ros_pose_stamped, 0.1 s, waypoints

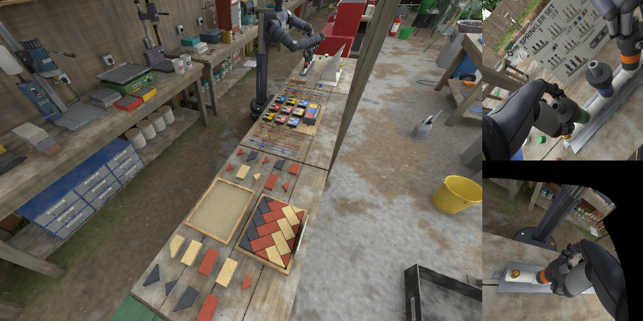R 439 -112 163, 0 0 -100, -94 35 0, 50, tips 15 12 125, 24 78 126, 6 78 126, -10 41 66, -22 39 59. L 441 108 163, 1 0 -100, -96 29 -1, 51, tips 15 -11 124, 24 -77 126, 7 -77 126, -10 -40 66, -22 -39 59. Base. Camera 864 -2421 959, -34 60 -72, 89 45 -5
right_pose: {position: {x: 0.4385, y: -0.1123, z: 0.1634}, orientation: {x: -0.570, y: 0.822, z: -0.001, w: 0.001}}
right_gripper: {position: 0.0504}
right_thumb: {thumb_x: 0.0154, thumb_y: 0.0124, thumb_z: 0.1245}
right_index: {index_x: 0.0237, index_y: 0.0779, index_z: 0.1257}
right_middle: {middle_x: 0.0062, middle_y: 0.0778, middle_z: 0.1261}
right_ring: {ring_x: -0.0098, ring_y: 0.0407, ring_z: 0.0658}
right_little: {little_x: -0.0217, little_y: 0.0392, little_z: 0.0591}
left_pose: {position: {x: 0.4406, y: 0.1082, z: 0.1625}, orientation: {x: -0.596, y: 0.803, z: -0.004, w: 0.001}}
left_gripper: {position: 0.0510}
left_thumb: {thumb_x: 0.0148, thumb_y: -0.0114, thumb_z: 0.1244}
left_index: {index_x: 0.0237, index_y: -0.0775, index_z: 0.1257}
left_middle: {middle_x: 0.0065, middle_y: -0.0774, middle_z: 0.1261}
left_ring: {ring_x: -0.0100, ring_y: -0.0400, ring_z: 0.0658}
left_little: {little_x: -0.0216, little_y: -0.0391, little_z: 0.0595}
base: {forward: 0.0000, left: 0.0000, turn_left: 0.000}

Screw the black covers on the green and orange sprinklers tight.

right_pose: {position: {x: 0.4395, y: -0.1124, z: 0.1630}, orientation: {x: -0.473, y: 0.881, z: -0.002, w: 0.001}}
right_gripper: {position: 0.0336}
right_thumb: {thumb_x: 0.0164, thumb_y: 0.0312, thumb_z: 0.1224}
right_index: {index_x: 0.0227, index_y: 0.0701, index_z: 0.1245}
right_middle: {middle_x: 0.0061, middle_y: 0.0692, middle_z: 0.1235}
right_ring: {ring_x: -0.0098, ring_y: 0.0407, ring_z: 0.0628}
right_little: {little_x: -0.0207, little_y: 0.0392, little_z: 0.0561}
left_pose: {position: {x: 0.4398, y: 0.1081, z: 0.1616}, orientation: {x: -0.505, y: 0.863, z: 0.001, w: 0.000}}
left_gripper: {position: 0.0331}
left_thumb: {thumb_x: 0.0158, thumb_y: -0.0297, thumb_z: 0.1224}
left_index: {index_x: 0.0227, index_y: -0.0693, index_z: 0.1248}
left_middle: {middle_x: 0.0065, middle_y: -0.0685, middle_z: 0.1236}
left_ring: {ring_x: -0.0100, ring_y: -0.0400, ring_z: 0.0628}
left_little: {little_x: -0.0206, little_y: -0.0391, little_z: 0.0575}
base: {forward: 0.0001, left: 0.0000, turn_left: 0.000}
